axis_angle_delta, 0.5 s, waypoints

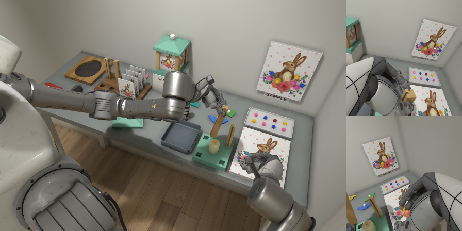R 572 -328 209, 26 70 -67, 94 -34 0, 30, tips 15 27 134, 25 74 135, 6 74 135, -11 74 131. L 652 -154 256, 33 -63 -71, -79 -59 16, 15, tips 16 -34 134, 26 -65 135, 6 -66 135, -11 -47 60. Base. Camera 38 -484 892, 52 48 -71, 69 -72 3

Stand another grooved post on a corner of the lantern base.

right position: 0.0 0.0 0.0; thumb: 0.0 0.0 0.0; index: 0.0 0.0 0.0; middle: 0.0 0.0 0.0; ring: 0.0 0.0 0.0
left position: 0.7 -6.3 -8.8; rotation: 0.01 0.21 -0.98 11.9; gripper: 0.0; thumb: 0.0 -1.7 -0.6; index: -0.1 0.8 -0.3; middle: -0.1 0.8 -0.3; ring: 0.0 0.1 0.0
base: 0.0 0.0 0.0
